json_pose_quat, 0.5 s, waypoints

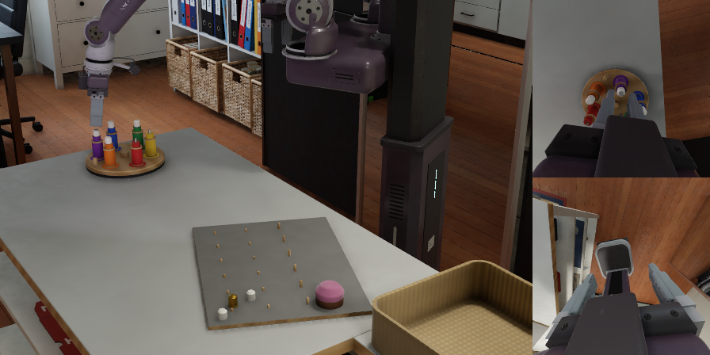R 330 -124 216, 0 0 -100, 0 -100 0, 94. L 538 422 123, 10 9 -99, 65 -76 0, 25. Base. Camera -809 1866 789, 47 -79 -39, -86 -51 -1
{"right": {"position": [0.330, -0.124, 0.216], "rotation": [0.000, 1.000, 0.000, -0.002], "gripper": 0.094}, "left": {"position": [0.538, 0.422, 0.123], "rotation": [0.025, -0.935, -0.347, -0.062], "gripper": 0.025}, "base": [0.000, 0.000, 0.000]}

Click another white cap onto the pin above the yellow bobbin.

{"right": {"position": [0.326, -0.123, 0.217], "rotation": [0.000, 1.000, 0.000, 0.000]}, "left": {"position": [0.535, 0.423, 0.125], "rotation": [0.024, -0.935, -0.347, -0.066]}, "base": [-0.091, 0.047, -0.074]}
